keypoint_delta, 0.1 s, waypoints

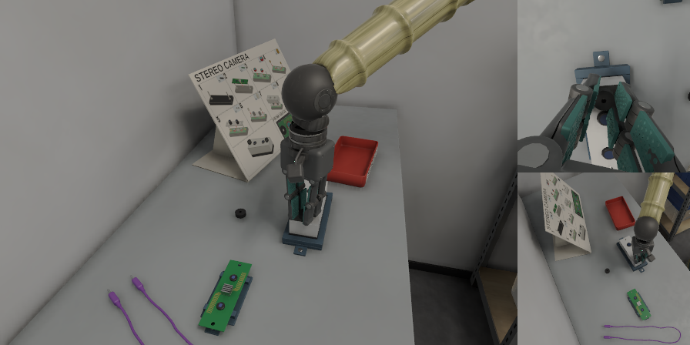R 69 417 518, 0 100 1, -78 -1 62, 20. Camera 498, -3 54 84, 100 5 0

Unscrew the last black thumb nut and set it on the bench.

R500502500502500523501501475
